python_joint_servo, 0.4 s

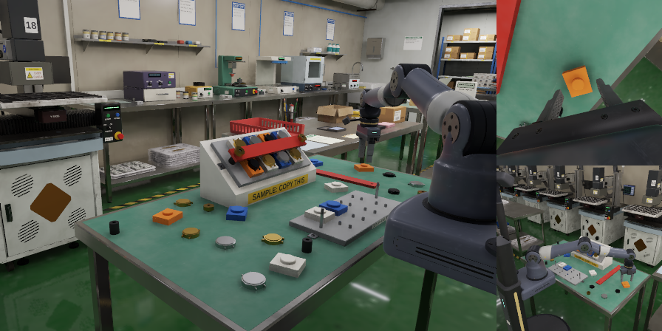R joints 46 83 16 0 81 -96, 537 -493 52, 0 0 -100, 76 -65 0, 66. Torso joints 527. Base. Camera -129 871 404, 66 -70 -27, -72 -69 3
arm.servo_j([0.801, 1.445, 0.278, 0.000, 1.420, -1.671])
arm.gripper.move(0.066)
torso.move(0.527)
base.move(0.000, 0.000, 0.000)

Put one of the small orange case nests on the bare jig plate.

arm.servo_j([0.799, 1.438, 0.293, 0.000, 1.412, -1.669])
